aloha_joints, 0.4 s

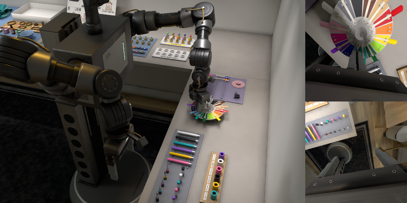R joints -8 136 5 124 -56 33 140, 369 -462 284, 0 0 -100, 0 -100 0, 110. L joints 102 14 -116 105 -65 5 47, 486 116 62, 0 0 -100, 73 -68 0, 4. Torso joints 676. Base. Camera 691 -995 1023, -29 72 -63, 94 34 -3
[1.773, 0.247, -2.020, 1.839, -1.139, 0.088, 0.815, 0.04, -0.135, 2.381, 0.083, 2.169, -0.975, 0.582, 2.446, 1.00, 0.676, 0.000, 0.000, 0.000]

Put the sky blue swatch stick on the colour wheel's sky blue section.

[1.756, 0.245, -2.026, 1.834, -1.133, 0.072, 0.813, 0.01, -0.135, 2.381, 0.083, 2.169, -0.975, 0.582, 2.446, 1.00, 0.676, 0.000, 0.000, 0.000]
